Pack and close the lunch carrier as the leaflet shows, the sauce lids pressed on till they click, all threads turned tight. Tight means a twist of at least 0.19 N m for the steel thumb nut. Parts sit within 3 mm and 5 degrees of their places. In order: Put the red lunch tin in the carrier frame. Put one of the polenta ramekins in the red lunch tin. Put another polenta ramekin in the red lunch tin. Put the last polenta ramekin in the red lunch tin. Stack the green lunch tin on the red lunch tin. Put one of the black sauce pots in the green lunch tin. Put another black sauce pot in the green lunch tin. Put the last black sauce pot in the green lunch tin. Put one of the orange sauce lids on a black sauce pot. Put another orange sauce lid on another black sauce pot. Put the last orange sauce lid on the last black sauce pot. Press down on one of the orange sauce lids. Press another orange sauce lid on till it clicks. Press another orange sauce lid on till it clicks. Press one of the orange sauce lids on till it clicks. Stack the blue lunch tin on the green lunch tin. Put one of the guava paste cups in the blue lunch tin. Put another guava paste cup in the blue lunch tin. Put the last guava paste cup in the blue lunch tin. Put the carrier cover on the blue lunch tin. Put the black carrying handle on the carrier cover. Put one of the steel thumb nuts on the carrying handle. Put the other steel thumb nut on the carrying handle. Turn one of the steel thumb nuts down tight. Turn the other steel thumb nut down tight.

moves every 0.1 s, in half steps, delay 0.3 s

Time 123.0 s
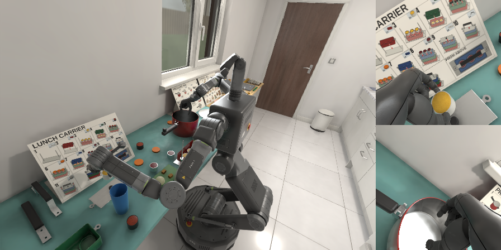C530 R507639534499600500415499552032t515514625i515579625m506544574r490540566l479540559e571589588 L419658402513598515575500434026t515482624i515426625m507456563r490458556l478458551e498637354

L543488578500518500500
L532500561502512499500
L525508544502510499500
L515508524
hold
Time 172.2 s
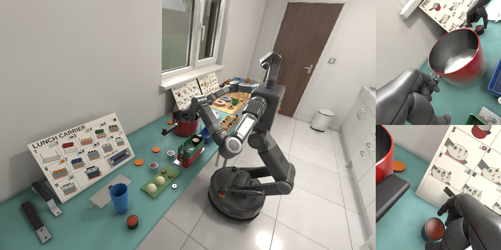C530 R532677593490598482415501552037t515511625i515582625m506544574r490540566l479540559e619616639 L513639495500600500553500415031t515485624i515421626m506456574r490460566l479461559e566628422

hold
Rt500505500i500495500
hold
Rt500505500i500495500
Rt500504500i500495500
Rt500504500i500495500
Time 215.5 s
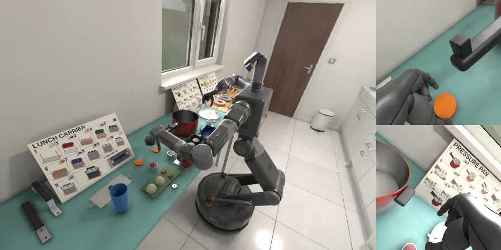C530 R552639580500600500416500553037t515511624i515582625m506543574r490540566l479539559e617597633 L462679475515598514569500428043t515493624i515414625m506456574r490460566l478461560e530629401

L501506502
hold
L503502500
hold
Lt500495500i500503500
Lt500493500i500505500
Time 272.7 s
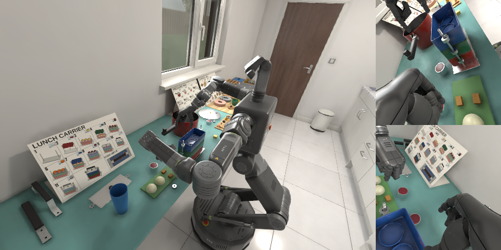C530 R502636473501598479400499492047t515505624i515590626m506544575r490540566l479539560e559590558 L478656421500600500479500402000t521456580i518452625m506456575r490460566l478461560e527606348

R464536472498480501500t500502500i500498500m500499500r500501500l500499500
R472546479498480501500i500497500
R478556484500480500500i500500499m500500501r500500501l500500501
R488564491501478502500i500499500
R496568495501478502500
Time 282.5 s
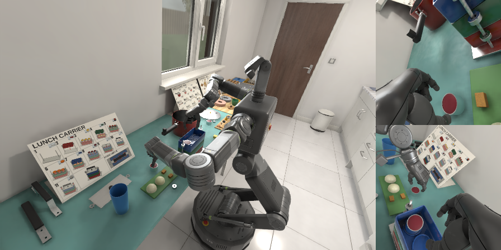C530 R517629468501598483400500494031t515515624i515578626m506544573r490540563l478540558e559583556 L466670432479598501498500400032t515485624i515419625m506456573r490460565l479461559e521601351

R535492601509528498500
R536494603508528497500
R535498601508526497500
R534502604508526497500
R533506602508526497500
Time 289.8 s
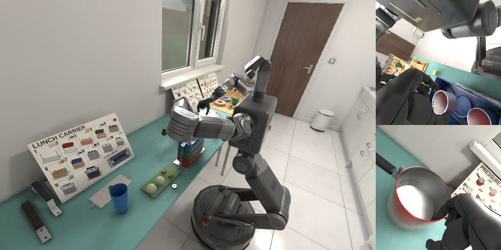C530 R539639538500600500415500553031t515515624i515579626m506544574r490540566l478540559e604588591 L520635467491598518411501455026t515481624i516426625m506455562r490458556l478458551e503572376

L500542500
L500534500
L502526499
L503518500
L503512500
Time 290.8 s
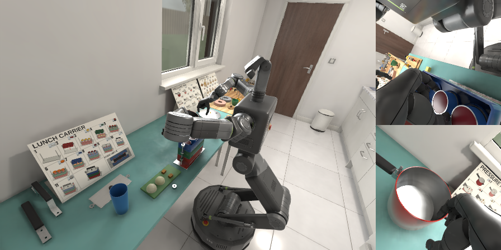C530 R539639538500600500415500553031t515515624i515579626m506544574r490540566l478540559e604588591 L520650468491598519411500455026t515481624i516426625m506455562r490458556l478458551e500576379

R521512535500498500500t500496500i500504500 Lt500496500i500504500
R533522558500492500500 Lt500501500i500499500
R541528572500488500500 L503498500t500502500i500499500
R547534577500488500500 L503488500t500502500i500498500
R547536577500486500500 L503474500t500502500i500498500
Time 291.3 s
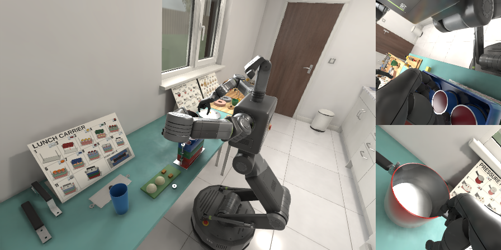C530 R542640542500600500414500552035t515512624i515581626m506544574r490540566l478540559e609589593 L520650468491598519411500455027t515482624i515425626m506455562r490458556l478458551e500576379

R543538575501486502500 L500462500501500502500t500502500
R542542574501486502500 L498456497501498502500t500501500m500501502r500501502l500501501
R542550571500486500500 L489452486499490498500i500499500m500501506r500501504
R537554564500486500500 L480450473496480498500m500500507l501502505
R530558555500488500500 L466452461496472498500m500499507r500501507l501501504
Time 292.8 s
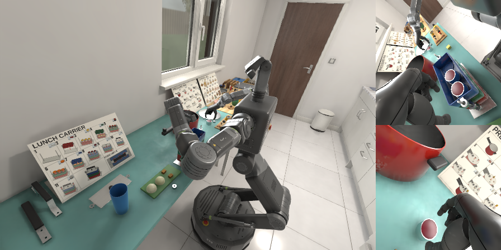C530 R563670578500600500404500529037t515511624i515582626m506544574r490540566l478540559e660601588 L502625445490599506451500413031t515485624i515421626m506457574r490460566l478460559e518592354

L477556475498462494500e534556485
L483566483498462494500
L486570488498462494500
L492572493499466496500
L495570496499470496500
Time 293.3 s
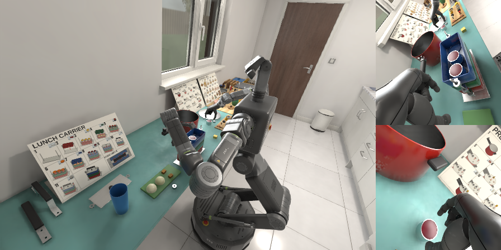C530 R562670578500600500404500529037t515511624i515582626m506544574r490540566l478540559e660601588 L494638435495600501487501401031t515485624i515421626m506457574r490460566l479461560e528611348

L496562498500476497500
L497550500500482497500
L498528501
L498508501500496500500
hold
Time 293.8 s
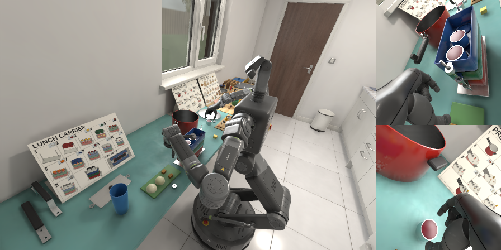C530 R562670578500600500404500529037t515511624i515582626m506544574r490540566l478540559e660601588 L493654434499600500511500401031t515485624i515421626m506457574r490460566l479461560e534619347

hold
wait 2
R497500500
R496502501 L496500501
hold
R498500501
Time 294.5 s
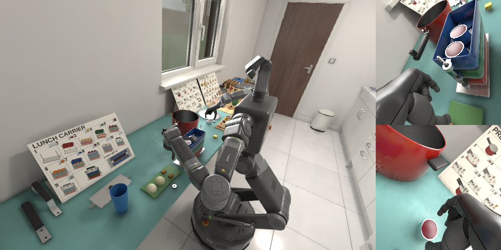C530 R562670578500600500404500529037t515511624i515582626m506544574r490540566l478540559e660601588 L493656434500600500514501401031t515485624i515421626m506457574r490460566l479461560e536620347

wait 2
R498510501
R497522502
R497530502
R498530504500500500500
R500526503
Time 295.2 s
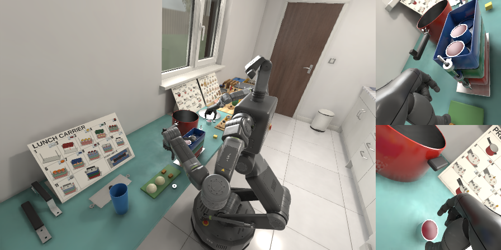C530 R562671578500600500404500529037t515511624i515582626m506544574r490540566l478540559e659601589 L492656434500600500514501401031t515485624i515421626m506457574r490460566l479461560e535620347

R500520500
R500510500
hold
hold
R498500501t500504500i500498500
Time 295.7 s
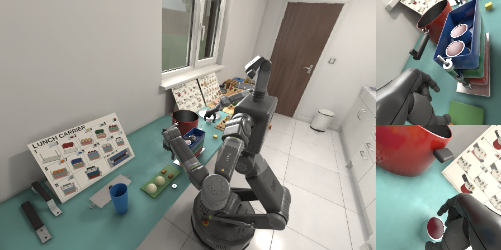C530 R562678578500600500404500528037t515511624i515582626m506544574r490540566l478540559e657603589 L492656434500600500514500401031t515485624i515421626m506457574r490460566l479461560e535620347

Rt500506500i500496500
Ri500496500
Rt500504500i500495500
Rt500504500i500495500
Ri500494500
Rt500499500i500497500
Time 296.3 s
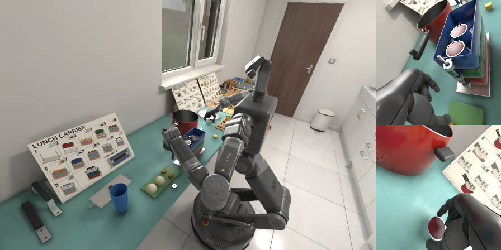C530 R562679578500600500404500528030t515516624i515579626m506544574r490540566l478540559e657603589 L492656434500600500514501401031t515485624i515421626m506457574r490460566l479461560e535620347

Rt500504499i500494499
Rt501511498i501490498m500500497r500500497l501500498
Rt501516497i501486497
R500496500m500500497l501500497
R500486500t501516497i502485497m500500497r500500497
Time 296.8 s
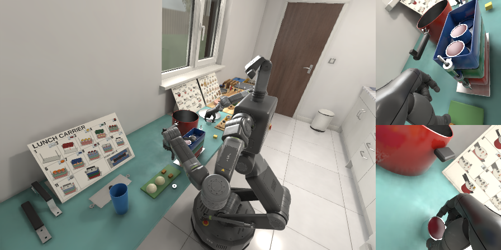C530 R562679578500600500404500528027t515517624i515574626m506544574r490540566l478540559e657603589 L492656434500600500514501401031t515485624i515421626m506457574r490460566l479461560e535620347

R498474501m500500497l501500498
R497462500t501515498m500500497r500500497l501500498
R498450497500498500500m500500497r500500497l500500498
R493434490500496500500
R488422484500496500500m500500497r500501497l500500498
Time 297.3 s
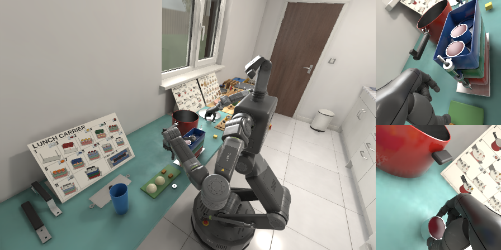C530 R562675578500600500404500528025t515518624i515574625m506544569r490540561l479540556e658602589 L492656434500600500514500401031t515485624i515421626m506457574r490460566l479461560e535620347

R477412469500494500500
R468410457500494500500m500500497r500501498l500501498e463482514
R460418445499494498500e444474522
R454426437499494498500 Le499494498
R449438431500492500500m500501499r500501499l500501499
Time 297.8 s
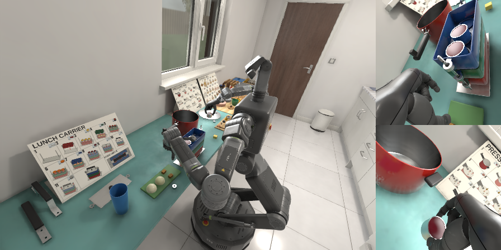C530 R557653572499600500403499524025t515518624i516574625m506544564r490541558l479540553e656599590 L492656434500600500514500401031t515485624i515421626m506457574r490460566l479461560e535620347

R444442424500492500500
R443452420500492500500
R443458420500492500500r500501499
R442462418500492500500
R442464418498492501500
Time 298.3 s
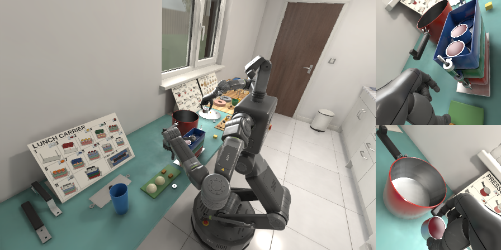C530 R544637553500600500402500518026t515518624i516574625m506545562r490542556l478541551e633591595 L492656434500600500514500401031t515485624i515421626m506457574r490460566l479461560e535619346

R444464414498492501500
R447464415500492500500e397460469 L501498502
R452466411500492500500e402458461
R458468409498492501500
R466472406498492501500
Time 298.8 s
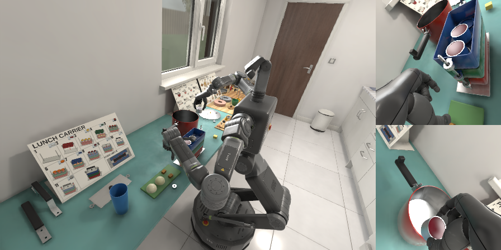C530 R529628530500600500401500510026t515518624i516574625m506545562r490543556l478541551e603582590 L492656434500600500514500401031t515485624i515421626m506457574r490460566l479461560e535619346

R473474403500492500500
R491478400500492500500
R506486396498492501500
R524502401498494501500
R532518409498494501500
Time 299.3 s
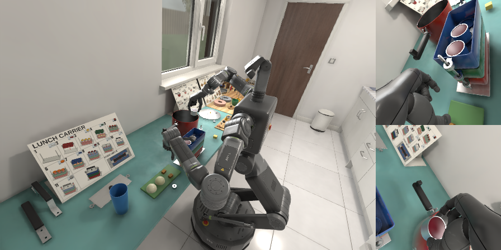C530 R521621504501600500400500503026t515518624i516574625m506545562r490543556l478541551e580573576 L492657434500600500514500401031t515485624i515421626m506457574r490460566l479461560e535619346

R531540427500494500500
R524556448500494500500e459512458
R513558471e470520473
R504546489e481520484
R503528498
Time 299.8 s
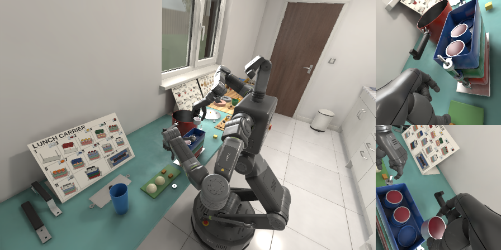C530 R527628482500600500400500497026t515518624i516574625m506545562r490543556l478541551e566572561 L492656434500600500514501401031t515485624i515421626m506457574r490460566l479461560e535619346

hold
hold
hold
hold
R501498504
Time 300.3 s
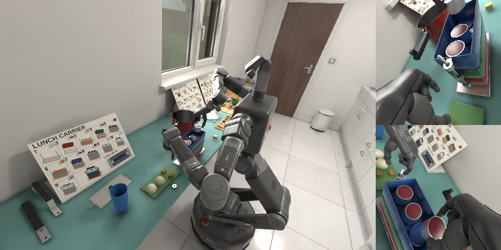C530 R528635480500600500400500497026t515518624i516574625m506545562r490543556l478541551e564575560 L492656434500600500514501401031t515485624i515421626m506457574r490460566l479461560e535619346

hold
R502496503
Rt502515497
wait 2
R503502500
R503506498
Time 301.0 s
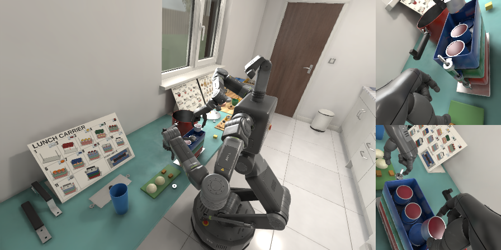C530 R528635481500600500400500497026t515518624i516574625m506545562r490543556l478541551e564575560 L492656434500600500514501401031t515485624i515421626m506457574r490460566l479461560e535619346

R503512498
R503520500
R503532500
R501540502
R501540502
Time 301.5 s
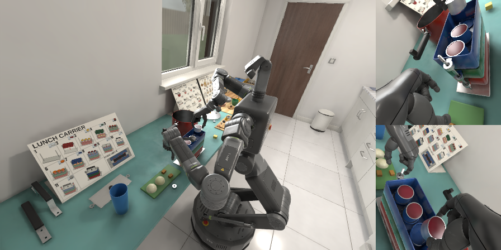C530 R528637480500600500400500497026t516519624i516574625m506545562r490543556l478541551e563576559 L492656434500600500514501401031t515485624i515421626m506457574r490460566l479461560e535619346

R501534502
R501526502
R501518502
R501512502
R501510502
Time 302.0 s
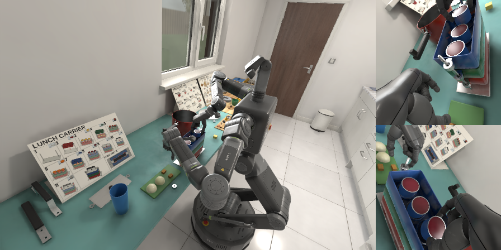C530 R528647480500600500400500497026t516519624i516574625m506545562r490543556l478541551e561582559 L492656434500600500514501401031t515485624i515421626m506457574r490460566l479461560e535619346

hold
hold
hold
Lt500501500i500498500m500500501
Lt500506501i501492501m499499512
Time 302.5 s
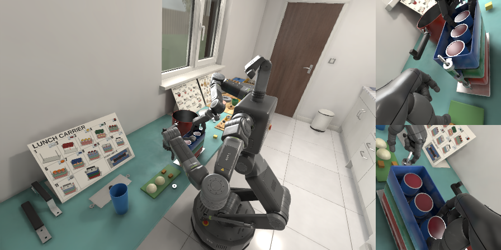C530 R528650480500600500400500497026t516519624i516574625m506545562r490543556l478541551e560584559 L492656434500600500514501401031t515485624i515421626m506457574r490460566l479461560e535619346

Lt500516501i504483501m499485535
Lt500523499i507477499m499463547
Lt500521498i505484498m500442538
Li505489498m501455518
Lm501472503
Lm501488499
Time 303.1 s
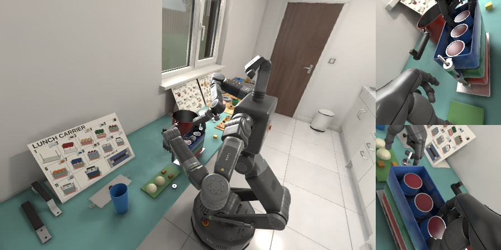C530 R528650480500600500400500497026t516519624i516574625m506545562r490543556l478541551e560584559 L492656434500600500514501401070t515503625i520401626m505436616r490460566l479461560e535619346

hold
Rt500508499i500493499 L492500496498498501500t500495501i500509501m500507500
Rt499500500i500499500 L474502485500494503500t500489501i500515501m500512500
Rt500499500i500501500 L449506471500486503500t500487501i500515501m500512500
Rt500498500i500501500 L426510460498478504500t500487500i500512500m500511500
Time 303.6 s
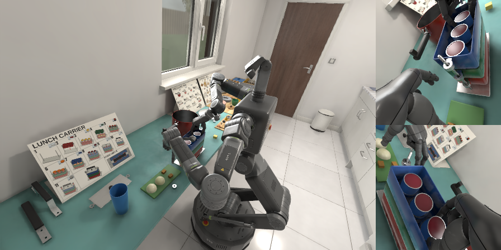C530 R528650480500600500400500497026t516519624i516574625m506545562r490543556l478541551e560584559 L492656434500600500514500401096t515512623i524394624m506395625r490460566l479461560e535619346

R501492502t500498500i500502500 L413512452498472507500t500488500i500512500m500512500
R501482502t500497500i500503500 L409512450499468508500t500487500i500512500m500512500
R501470502 L412512451496466508500t500487500i500512500m500512500
R501464502t500499500m500499503r500499502l500499501 L416512453494464509500t500488500i500505500m500510500
R502454506500502500500m500499507r500498506l501498503 L417512454494464509500t500496500i500505500m500505500e484480502
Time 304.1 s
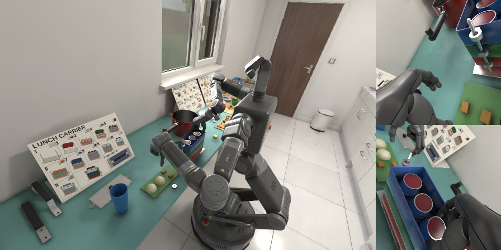C530 R528649480500600500400500497030t515516624i515577626m506545562r490543556l478541551e560583559 L474659424496600499531500405063t515494624i524417625m506414625r490460566l479461560e535620347

R503446515500506500500m500499509r500499505l501498505 L418512456496464508500t500498500m500504500e480474503
R508440534500512500500m500499507r500499503 L418512453496464508500t500501500i500501500m500501500e472466506
R512446561500520500500m500500505r500500502 L417512454493464508500t500495499i500502499m500503499r500500499l500500499e467460509
R517458587500526500500r500500502l500500502 L415514456493464508500t500499500i500501500m500501500r499500500l500499500e455442516
R521476599500528500500r500500502 L412514455493466508500t500497500i500502500m500502500r500500499e448420524
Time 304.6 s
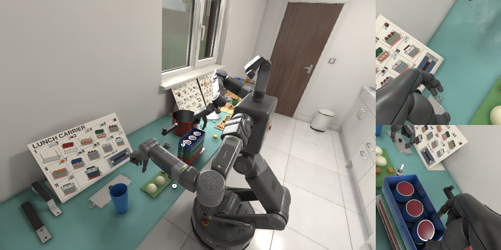C530 R528637482500600500400500500032t515514624i515579626m506543570r490541561l479539555e563577560 L451663411491599493560500420041t515482624i524427625m506426625r490460566l479461560e531616347

R524494607499530498500m500500501r500500502l500500502 L418522453494468505500t500493499i500504499m500504499r500500498l500499499e438408538
R522504608500532500500r500500502 L422520455494472505500t500499500i500499500m500499500r501500500l500501500e435404553
R522512608502534499500r500500502l500500502 L437524465495478504500r500500501l500501500e439432555
R522514608502532499500r500500502 L453526473497486502500e453466547
R520516602500528500500 L472522486500492503500e471486531
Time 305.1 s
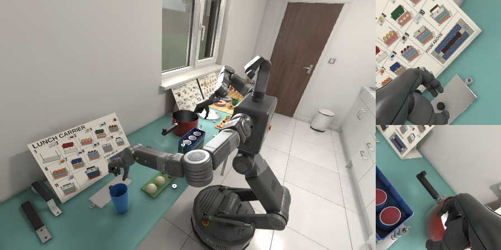C530 R533630506500600499403500524032t515514624i515579626m506543574r490541563l478539558e579573574 L429668398490598485582500443032t515477624i524430625m506430625r490460565l479460559e519598353

R519520590500524500500 L489506496500496503500
R517524574500518500500
R515526554502514499500 Lt500501500
R508522531
R504512512501504502500 L503500500
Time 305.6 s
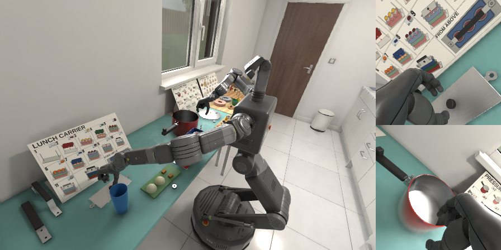C530 R538636533500600499413500550032t515514624i515579626m506543574r490541566l478539559e602580589 L419673393490598482587500451037t515479624i524427625m506427625r490460566l478461559e508588363

hold
R503498500500500500500 L503498500
hold
hold
hold
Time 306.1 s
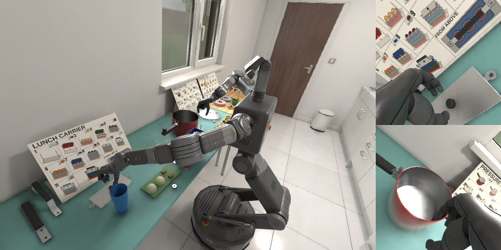C530 R539639537500600500415500553032t515514624i515579626m506543574r490541566l478539559e605582590 L420673393490598482587500451038t515480624i524427625m506427625r490460566l478461559e508588363

hold
L506494501
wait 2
R503498500
hold
L501500502
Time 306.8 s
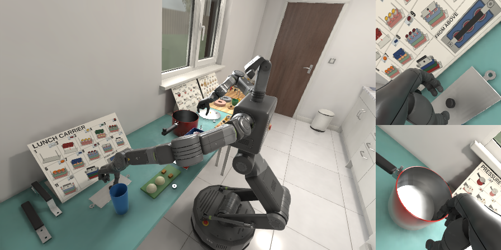C530 R539639537500600500415500553032t515514624i515579626m506543574r490541566l478539559e605582590 L420673393490598482587500451038t515480624i524427625m506427625r490460566l478461559e509588362

L498510501
L498520501498498501500
L498528501
L500530500500500500500
L503528500
L501520502
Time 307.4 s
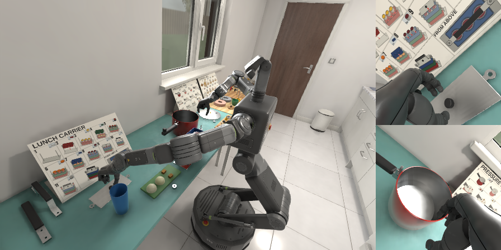C530 R539639537500600500415500553032t515514624i515579626m506543574r490541566l478539559e605582590 L420675393490598482587500451038t515480624i524427625m506427625r490460566l478461559e507588364

L501508502
L503500500
hold
hold
Lt500498500i500502500m500502500
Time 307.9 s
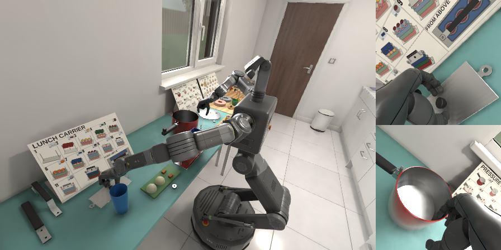C530 R539639537500600500415500553032t515514624i515579626m506543574r490541566l478539559e605582590 L419682393490598482587500451038t515480624i524427625m506427625r490460566l478461559e504589367

Lt500496500i500504500m500504500
Lm500505500
Lt500496500i500505500m500504500
Lt500497500i500504500m500505500
Lt500497500i500505500m500504500
Lt500497500i500505500m500505500
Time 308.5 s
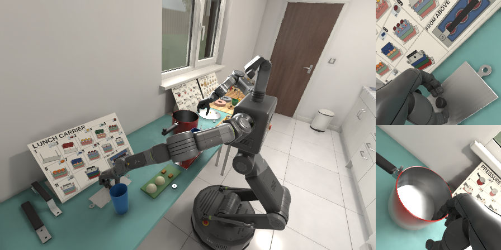C530 R539639537500600500415500553032t515514624i515579626m506543574r490541566l478539559e605582590 L419682393490598482587500451031t515476624i523429625m506431625r490460566l478461559e505589367

Lt500497500i500505500m500505500
Lt500497500i500505500m500505500
Lt500497500i500505500m500505500
Lt500499500i500505500m500505500
Lt500501500i500506500m501500500
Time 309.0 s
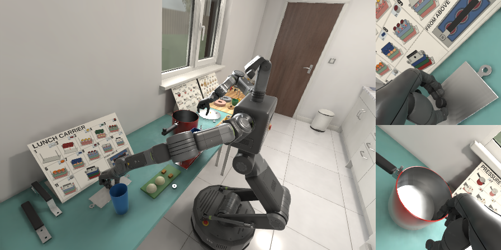C530 R539639537500600500415500553032t515514624i515579626m506543574r490541566l478539559e605582590 L419682393489598482587500451020t515472624i523435625m506438625r490460566l478461559e505589367

Li500506500
Li500506500
Lt500494499i500502499m500503499
Lt501484496i499505497m499507497r500500498l500499498
Lt502475492i498508496m499511495r500500497l501500497
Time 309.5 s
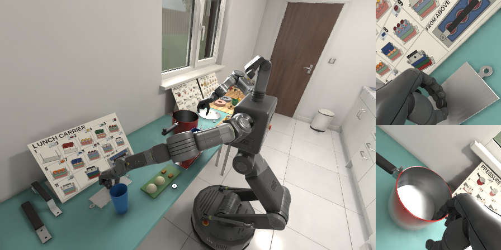C530 R539639537500600500415500553032t515514624i515579626m506543574r490541566l478539559e605582590 L419682393489598482587500451018t515474624i524442626m507440625r490460566l478461559e505589367

Lt503474491i498511495m499511495l501499497
L501496502r500500497l501499497
L501490502r500500497
L501480502t502480494i498509497m499510496l500500498
L501468502t502484496i498507498m499508497r500500497l500500498
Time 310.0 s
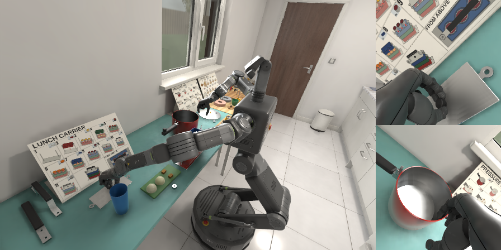C530 R539639537500600500415500553032t515514624i515579626m506543574r490541566l478539559e604582590 L420682393490598482587500451013t515470624i524443625m506442625r490460563l479461557e505589367

L501460502t502483495m500509496l500500498
L502456503i498508497r500499497l500499498
L501456502t502481493i498510496m500511495l500499498
L501462502t502478492i498511495m499512494r500499498
L502468503t502477492r500499498
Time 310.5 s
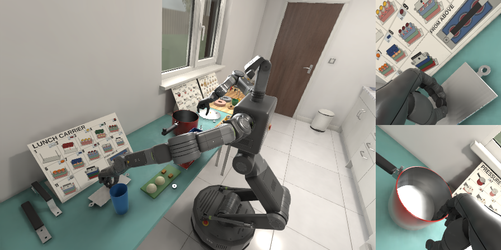C530 R539639537500600500415500553032t515514624i515579626m506543574r490541566l478539559e605582590 L419677392490598482587500451013t515470624i524443625m506441625r490460560l479460554e507588365

L504480502i497511496l500499499
Lr499499499
hold
hold
B500497500
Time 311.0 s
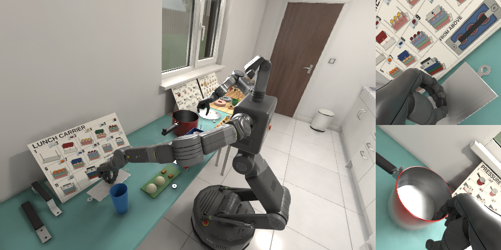C530 R539639537500600500415500553032t515514624i515579626m506543574r490541566l478539559e605582590 L420669393490598482587500451012t516470624i524444625m506442625r490459557l478459551e510587362

L501494502 B500490500
B500478500
B500467500
B500456500
B499448500
